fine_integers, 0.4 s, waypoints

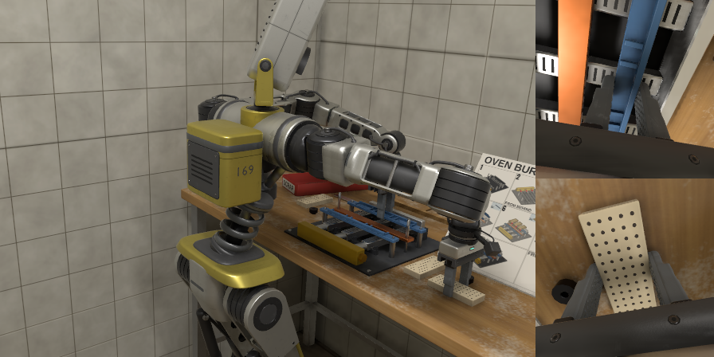R 316 -397 9, 0 0 -100, -100 0 0, 49. L 445 -66 59, 0 0 -100, 100 0 0, 23. Base. Camera -728 -1010 602, 59 75 -29, 79 -61 3
31551,-39713,873,22181,-22214,39,4913,44460,-6559,5907,22250,22149,9,2349,0,0,0

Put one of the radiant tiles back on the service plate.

31534,-39717,873,22181,-22217,28,3922,44466,-6552,5923,22250,22143,16,3949,-1,-1,-1
